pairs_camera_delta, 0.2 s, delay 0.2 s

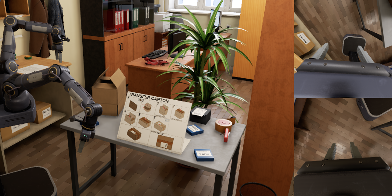R -346 259 1556, -36 88 31, -10 -37 92, 42. L -684 -298 2316, -2 93 37, 51 33 -80, 88. Base. Camera 932, 2 -93 -37

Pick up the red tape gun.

R: position x=+0 y=+0 z=+0 | L: position x=+0 y=+0 z=+1 | base forward=-5 left=-66 turn_left=+4.5
